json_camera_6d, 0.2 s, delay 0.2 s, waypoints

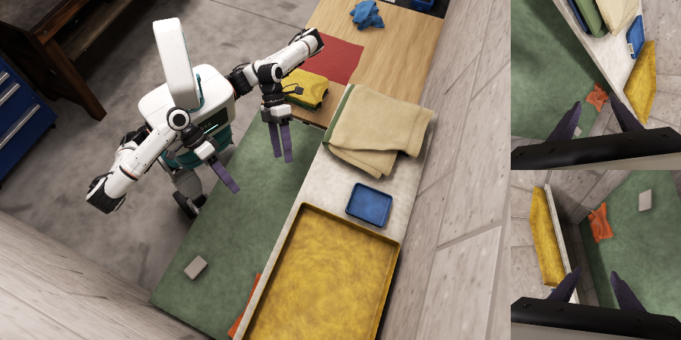R -76 46 997, 54 74 41, -36 -24 90, 70. L 90 -46 1039, 18 93 31, 36 23 -90, 70. Base. Camera 1298, -1 -44 -90
{"right": {"position": [-0.076, 0.046, 0.997], "rotation": [-0.764, 0.632, -0.132, -0.357, -0.243, 0.902], "gripper": 0.070}, "left": {"position": [0.090, -0.046, 1.039], "rotation": [0.917, -0.274, 0.291, 0.357, 0.234, -0.904], "gripper": 0.070}, "base": [0.000, 0.000, 0.000]}

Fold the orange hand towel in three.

{"right": {"position": [-0.095, 0.122, 1.016], "rotation": [-0.745, 0.624, -0.236, -0.483, -0.259, 0.837], "gripper": 0.067}, "left": {"position": [0.060, 0.012, 1.067], "rotation": [0.869, -0.277, 0.410, 0.477, 0.253, -0.842], "gripper": 0.065}, "base": [0.000, 0.000, 0.000]}
